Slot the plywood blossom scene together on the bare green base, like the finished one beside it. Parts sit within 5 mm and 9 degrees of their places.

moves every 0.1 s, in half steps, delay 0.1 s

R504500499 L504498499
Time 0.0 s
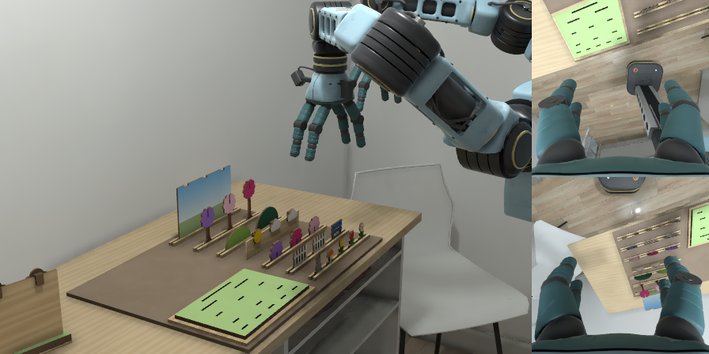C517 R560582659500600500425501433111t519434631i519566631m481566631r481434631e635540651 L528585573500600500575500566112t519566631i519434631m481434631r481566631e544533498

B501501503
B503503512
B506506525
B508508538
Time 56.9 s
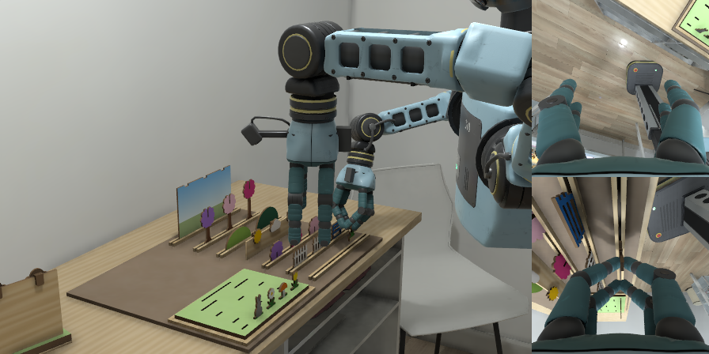C517 R546647640481593468586500448000t519495630i519509630m481505630r481495630e630580670 L515585481500600500510500599112t519566631i519434631m481434631r481566631e577532436

R443448400
R435460385
R432470377
R431478375
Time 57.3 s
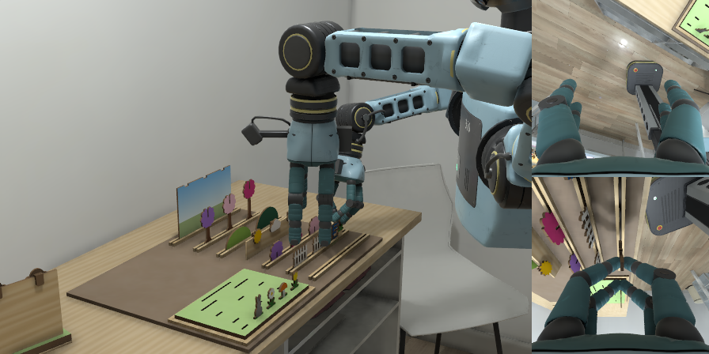C517 R536639626481593468586500448000t519495630i519509630m481505630r481495630e619578674 L515585481500600500510500599112t519566631i519434631m481434631r481566631e577532436

R431484373
R431486371e337460483
R431490371e335458466
R431490371e340458451
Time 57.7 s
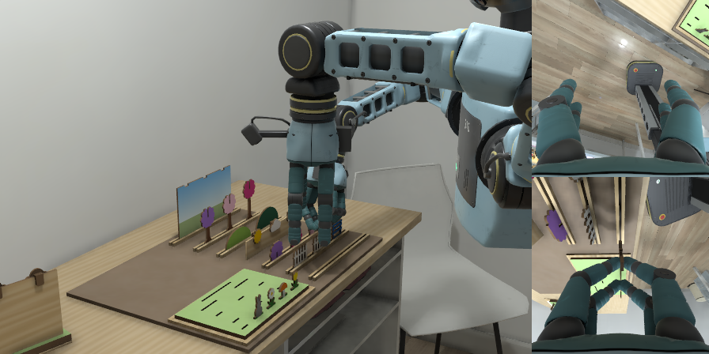C517 R525637607481593468586500449000t519495630i519509630m481505630r481495630e594573676 L515585481500600500510500599112t519566631i519434631m481434631r481566631e577532436

R431492373e348466435
R429492374e358474423
R429494374t500524485i500464472e368478412
R429496374e382482406
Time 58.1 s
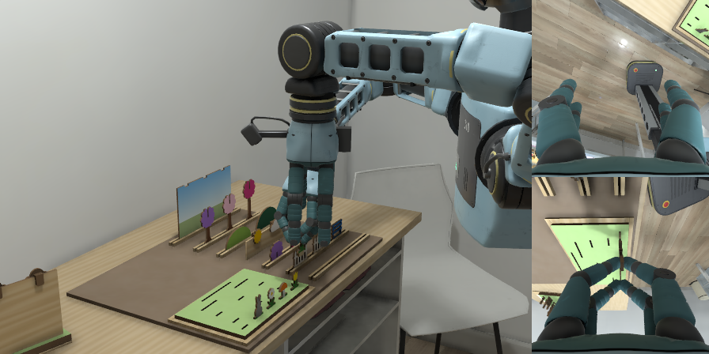C517 R513635587481593469586500449000t519495630i519509630m481505630r481495630e569567667 L515585480500600500511500599112t519566631i519434631m481434631r481566631e577532436

R429496372
R429498372
R429498374
R431502375
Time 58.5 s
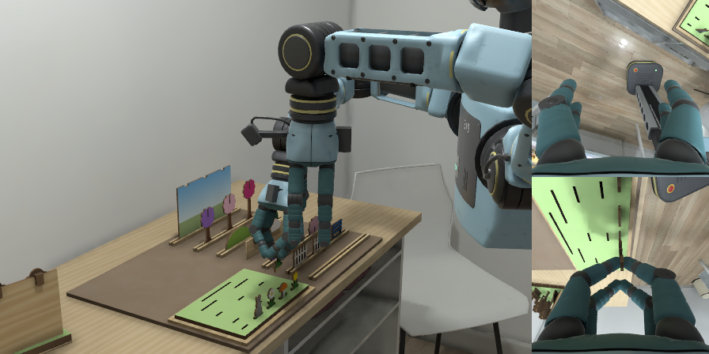C517 R501635567481593469586500449000t519495630i519508630m481505630r481495630e550564652 L515585480500600500510500599112t519566631i519434631m481434631r481566631e577533436

R435504383
R441510396
R455522424
R472536454
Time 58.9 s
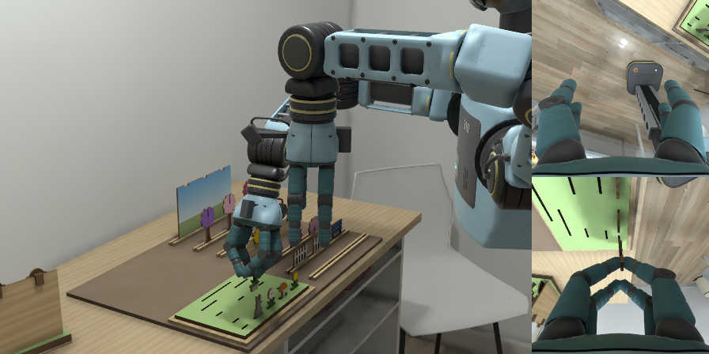C517 R491636549482593468586500449000t519495630i519508630m481505630r481495630e539567634 L515585480500600500510500599112t519566631i519434631m481434631r481566631e577533436

R487552480
R495564495
R498560500498500502500
R500548502
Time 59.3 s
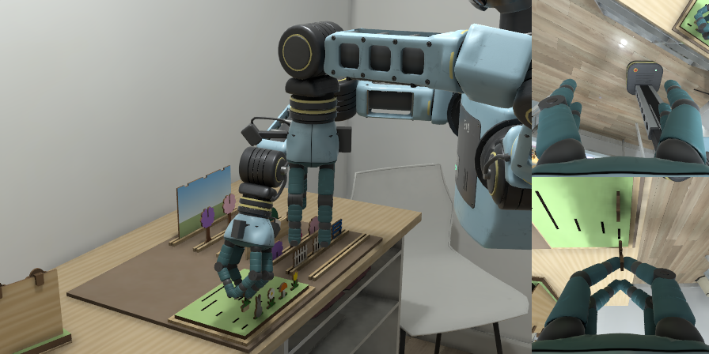C517 R488644545481593468586500449000t519495630i519508630m481505630r481495630e536571626 L515585480500600500510500599112t519566631i519434631m481434631r481566631e577533436

R500528502
hold
hold
hold
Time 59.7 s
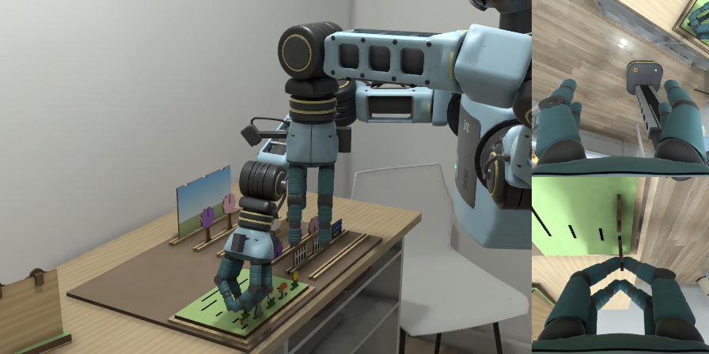C517 R488649545481593468586500449000t519495630i519508630m481505630r481495630e536574626 L515585480500600500510500599112t519566631i519434631m481434631r481566631e577533436

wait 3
R503498504
hold
Rt500523486i500464471
hold
R503500504
hold
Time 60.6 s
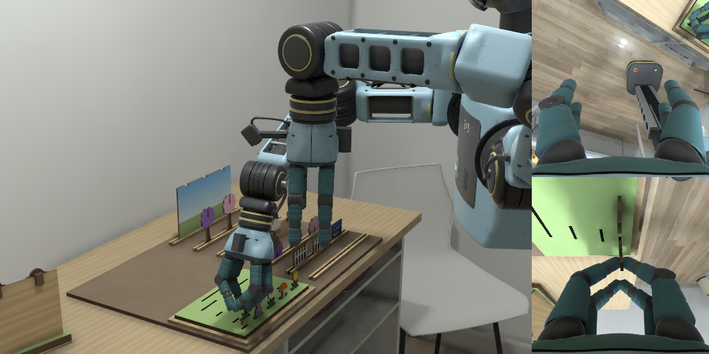C517 R488649545480593468586500449000t519495630i519508630m481505630r481495630e536574626 L515585480500600500510500599112t519566631i519434631m481434631r481566631e577533436

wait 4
R500500502497500494500
R496504503494500489500
R496506503e499512496
R498506502e499508496
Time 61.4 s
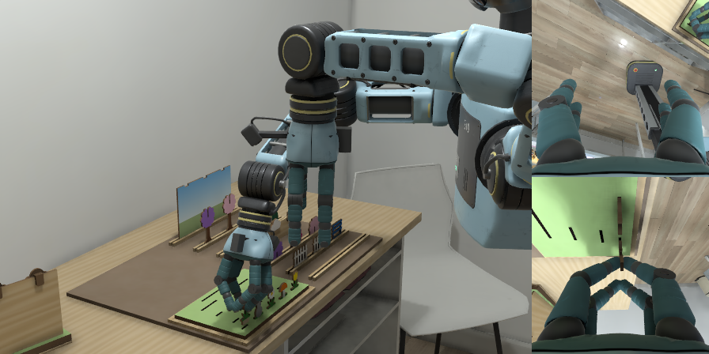C517 R488649545482593467586498449000t519495630i519508630m481505630r481495630e536575626 L515585480500600500510500599112t519566631i519434631m481434631r481566631e577533436

R500504502e499502496
R502504502e500504498
R502506502e499502496
hold
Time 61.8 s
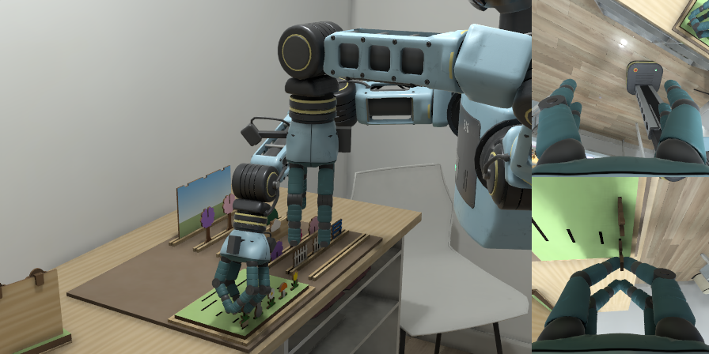C517 R487651546485593465586495449000t519495630i519508630m481505630r481495630e536576626 L515585480500600500510500599112t519566631i519434631m481434631r481566631e577533436

R502502502
hold
hold
hold
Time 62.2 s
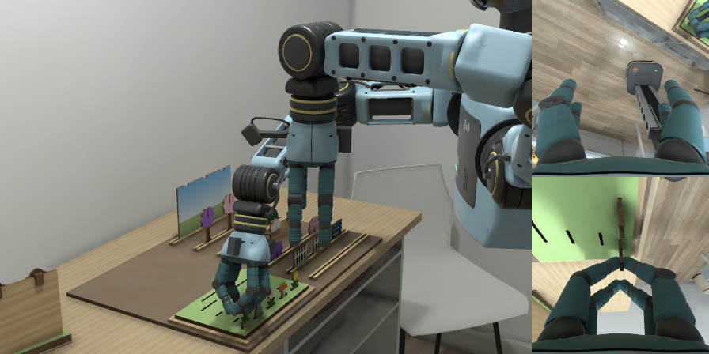C517 R487651546485593465586495449000t519495630i519508630m481505630r481495630e536576625 L515585480500600500510500599112t519566631i519434631m481434631r481566631e577533436

hold
R502502502
R502506502
R502508502
R502510502
R502512502
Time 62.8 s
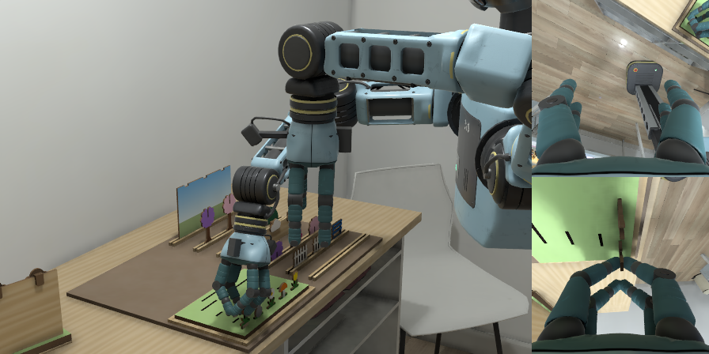C517 R487652546485593465586495449000t518495630i519508630m481505630r481495630e536576625 L515585480500600500510500599112t519566631i519434631m481434631r481566631e577533436

R502512502
R502512502
hold
hold
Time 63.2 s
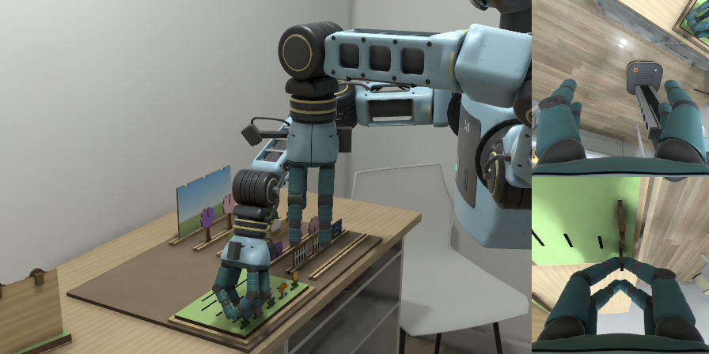C517 R487653545485593465586495449000t518495630i519508630m481505630r481495630e536577625 L515585480500600500510500599112t519566631i519434631m481434631r481566631e577533436

hold
R502500502t500518490i500470479m500473481r500527481
Rt500506497i500489495m500490495r500510495
Rt500499500i500501500m500501500r500499500
Rt500497500i500503500m500503500r500497500
R502498502t500495500i500504500m500505500r500495500
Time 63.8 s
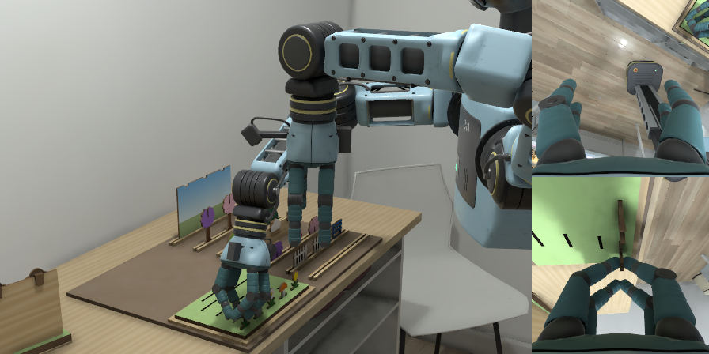C517 R487653545485593465586495449000t518494630i519510630m481506630r481494630e536577625 L515585480500600500510500599112t519566631i519434631m481434631r481566631e577533436

R502496502t500492500i500507500m500507500r500493500
R502486502t500493501
R505474505t500496501i500502501m500505501r500496501
R509458517r500497501
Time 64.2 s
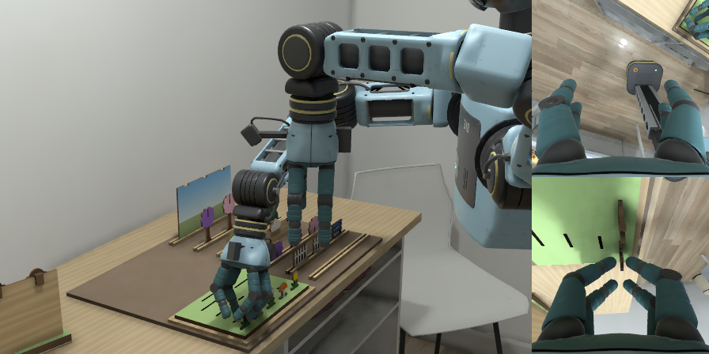C517 R487653545485593465586495449013t518486630i519516630m481512630r481487630e536577625 L515585480500600500510500599112t519566631i519434631m481434631r481566631e577533436

R516448534502500498500
R527450567506500497500i500499500r500499500
R538458597511498494500
R548470620515498494500
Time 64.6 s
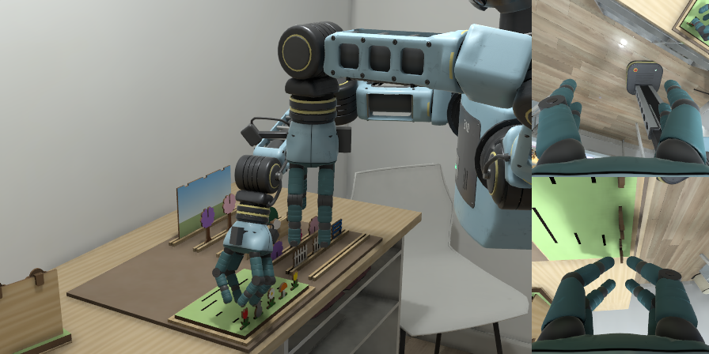C517 R489646550485593466586495449014t518485631i519516631m481515631r481485631e537573630 L515585480500600500510500599112t519566631i519434631m481434631r481566631e577533436

R552480633517498493500
R554488637519500491500
R555494639521500491500e555472580
R554496637523500490500e559474576
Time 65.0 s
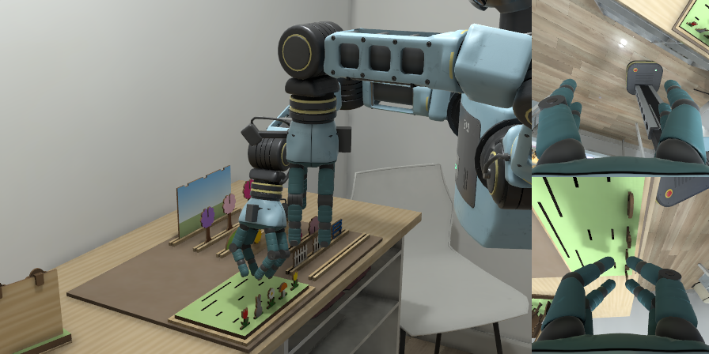C517 R497643569488596474586496449014t518485631i519516631m481515631r481485631e545568644 L515585480500600500510500599112t519566631i519434631m481434631r481566631e577533436

R556500637523498490500
R556500637523500490500
R557504639523500490500
R555506639523500490500
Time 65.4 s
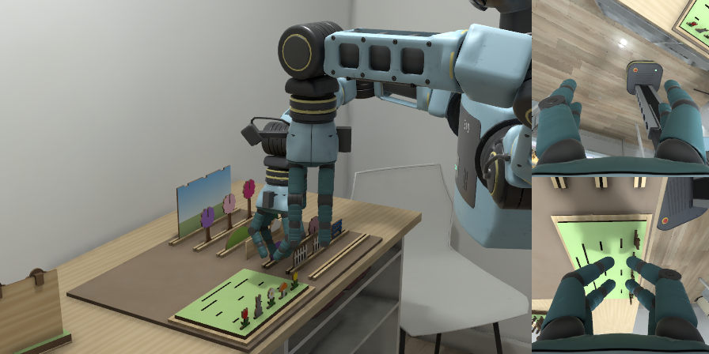C517 R505642590493599484586498448014t518485631i519516631m481515631r481485631e555565656 L515585480500600500510500599112t519566631i519434631m481434631r481566631e577533436

R554510637523500490500
R551518630519498491500
R547526618515500494500
R537536589511500494500
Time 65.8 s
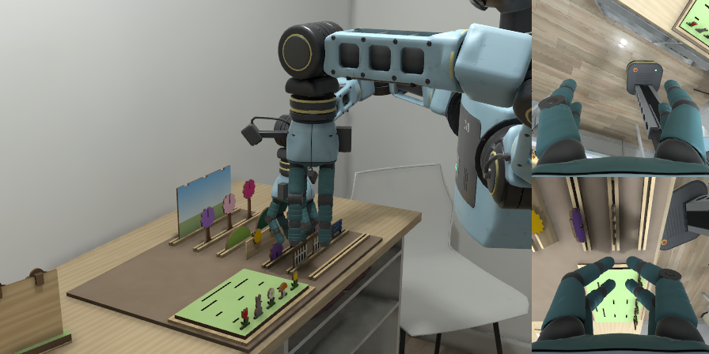C517 R514643611497600495586500448014t518485631i519516631m481515631r481485631e567566666 L515585480500600500510500599112t519566631i519434631m481434631r481566631e577533436

R525540557
R515532528
hold
hold
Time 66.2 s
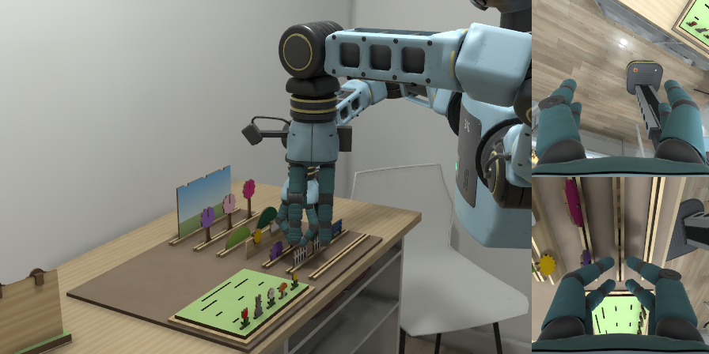C517 R519649623500600499586500448014t518485631i519516631m481515631r481485631e574569670 L515585481500600500510500599112t519566631i519434631m481434631r481566631e577533436

hold
hold
hold
hold
hold
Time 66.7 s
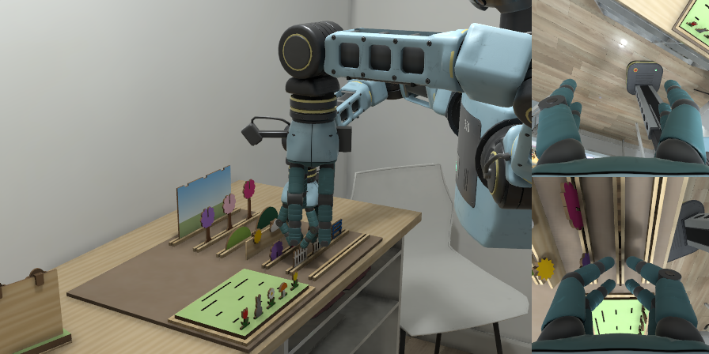C517 R519650623500600500586500448014t518485631i519516631m481515631r481485631e574569670 L515585480500600500510500599112t519566631i519434631m481434631r481566631e577533436

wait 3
R502512498t500505500i500495500m500495500r500505500e491496495
R502526498
R500532498t500505500i500495500m500495500r500505500
R500526500t500505500i500495500m500495500r500505500
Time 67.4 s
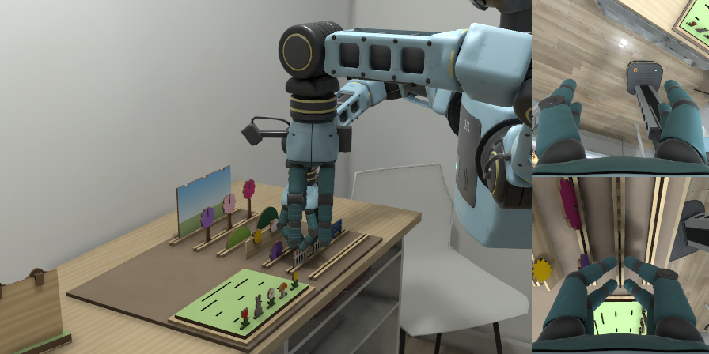C517 R519652623500600500586500448006t518489631i519512631m481511631r481489631e573569669 L515585480500600500510500599112t519566631i519434631m481434631r481566631e577533436

R502516500t500505500i500495500m500495500r500505500
Rt500505500i500495500m500495500r500505500
Rt500509495i500485492m500485492r500514492
Rt500519488i500471481m500471480r500528481
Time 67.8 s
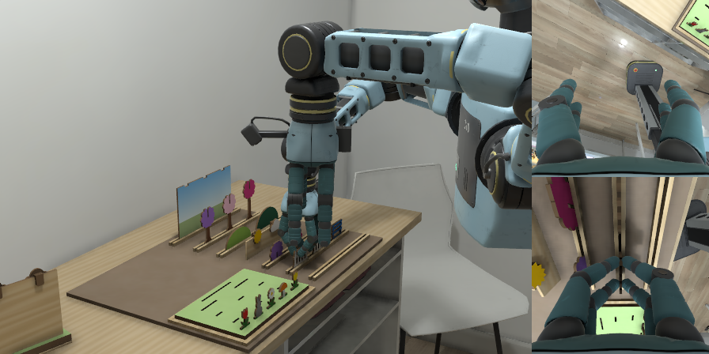C517 R519655623500600500586500448000t518493632i519509632m481509632r481492632e572569669 L515585480500600500510500599112t519566631i519434631m481434631r481566631e577533436

Rt500526482i500462470m500462469r500537471
Rt500525483i500464471m500464471r500536472
Rt500524484
hold
R502490500i500464472
R502478500
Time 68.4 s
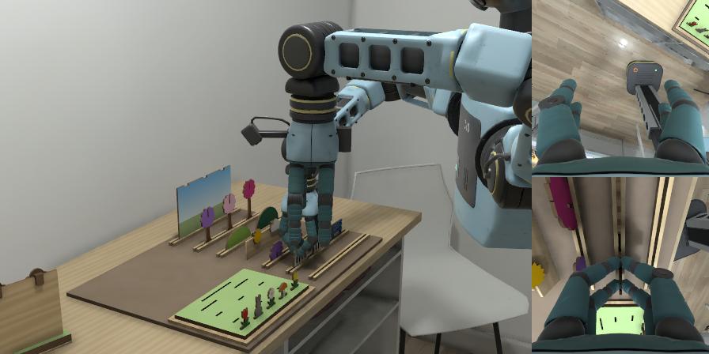C517 R519655623500600500586500448000t518494630i519507631m481507631r481493630e572570669 L515585480500600500510500599112t519566631i519434631m481434631r481566631e577533436

R499464496
R498456488
R490458463
R481464434
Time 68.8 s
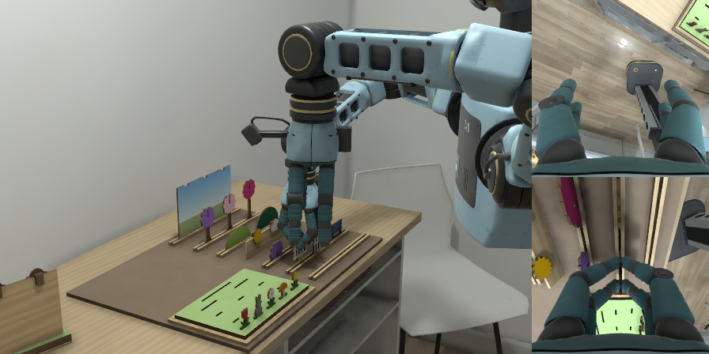C517 R518650622500600500586500448000t518494630i519507631m481507631r481493630e573568669 L515585481500600500510500599112t519566631i519434631m481434631r481566631e577533436

R471474405
R464484388e411482435
R463494380498500502500e407488424
R463500380e412494419
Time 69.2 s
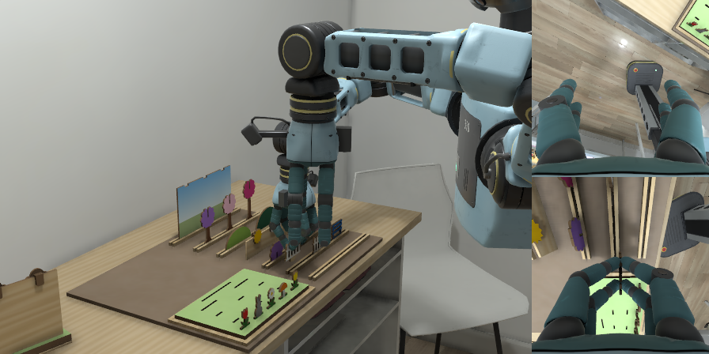C517 R513646608500600501586500448000t518494630i519507631m481507631r481493630e563566663 L515585481500600500510500599112t519566631i519434631m481434631r481566631e577532436

R469508398e427502427
R477516421e446510442
R488522451e465510459
R496526476
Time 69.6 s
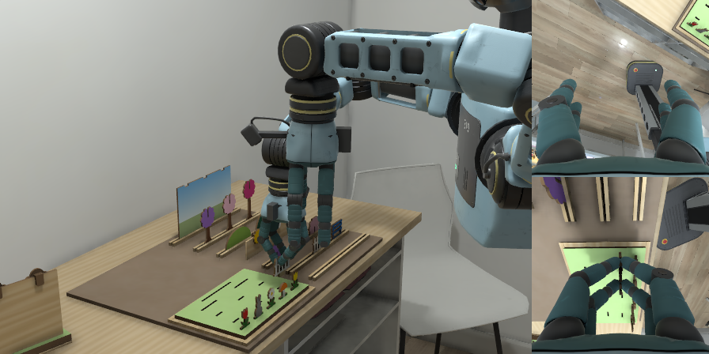C517 R508647592500600500586501448000t518494630i519507631m481507631r481493630e551565652 L515585480500600500510500599112t519566631i519434631m481434631r481566631e577532436

R499520492
hold
hold
R502500502
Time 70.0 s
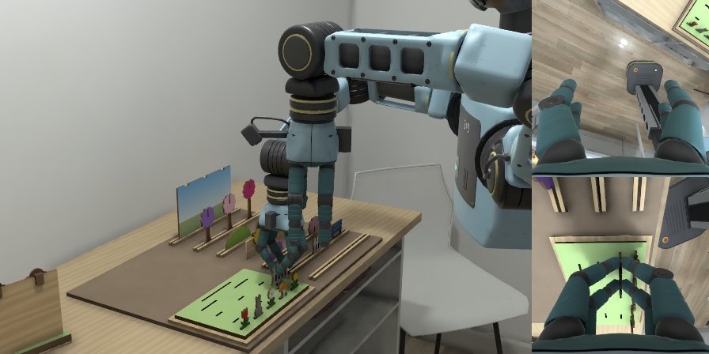C517 R507651590499600500586501448000t518494630i519507631m481507631r481493630e548567649 L515585480500600500510500599112t519566631i519434631m481434631r481566631e577533436

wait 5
R503498504
hold
hold
hold
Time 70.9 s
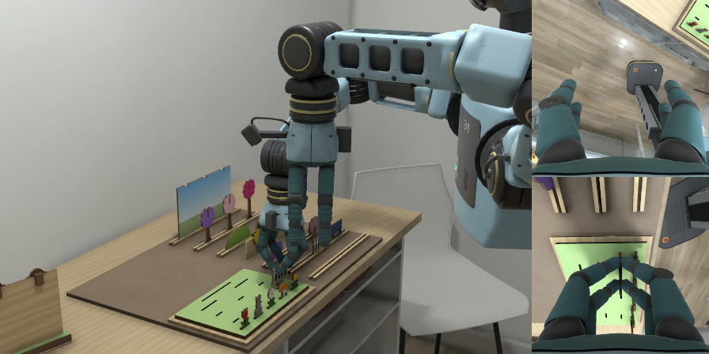C517 R507650591499600500586501448000t518494630i519507631m481507631r481493630e548567649 L515585480500600500510500599112t519566631i519434631m481434631r481566631e577533436

R502500500
Rt500523485m500464471
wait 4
R502502500497498496500
R500506500497498494500
R500508500497498494500
